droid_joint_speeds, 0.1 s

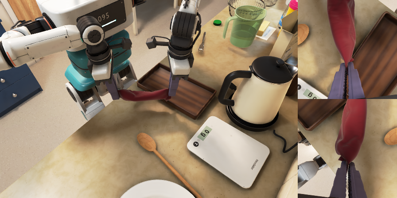R joints 120 42 -99 121 -68 84 25, 364 -131 102, 6 6 -100, 79 -61 1, 5. L joints 117 12 -110 76 124 -82 109, 488 26 101, -5 -7 -100, -79 61 0, 5. Torso joints 334. Base. Camera 836 -350 672, -51 39 -77, 66 75 -5

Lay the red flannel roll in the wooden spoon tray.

[0.13, -0.75, -0.05, -0.03, 0.05, -0.32, 1.60, 0.95, -0.20, 0.01, 0.08, -0.36, -0.14, -0.24, -1.27, 0.95, 0.005, 0.000, 0.000, 0.00]
